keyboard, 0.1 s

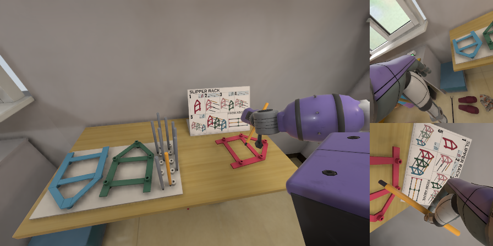R 335 370 489, 76 47 45, -57 15 81, 0, tips 16 36 125, 16 59 126, 7 45 63, -10 43 56. L -505 224 -153, 0 100 0, 56 0 -83, 96, tips 15 12 123, 21 -106 124, 4 -106 125, -13 -107 122. Base. Head -34 38. Camera 591, 0 62 79, 100 0 0

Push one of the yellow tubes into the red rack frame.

R> d11 r3 w5 i3 e2 l2 x1
